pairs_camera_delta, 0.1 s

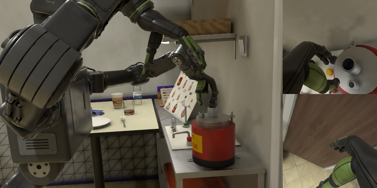R 66 -49 625, 6 98 19, 100 -5 -7, 96, tips 15 -12 123, 21 106 124, 4 106 125, -13 107 122, -28 104 102. L 264 30 1143, 6 98 20, -88 15 -44, 42, tips 15 -19 124, 24 -75 125, 6 -76 125, -10 -41 66, -21 -39 59. Base. Camera 501, -6 -98 -19

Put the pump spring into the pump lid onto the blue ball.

R: position x=+0 y=-1 z=+1 rotation rx=-0.1 ry=+0.0 rz=-0.1 | L: position x=-17 y=+7 z=+48 rotation rx=-0.4 ry=+0.5 rz=+0.4 grip=+1 thumb thumb_x=+0 thumb_y=+0 thumb_z=+0 index index_x=+0 index_y=+0 index_z=+0 middle middle_x=+0 middle_y=+0 middle_z=+0 ring ring_x=+0 ring_y=+0 ring_z=+0 little little_x=+0 little_y=+0 little_z=+0 | base forward=+0 left=+0 turn_left=+0.0
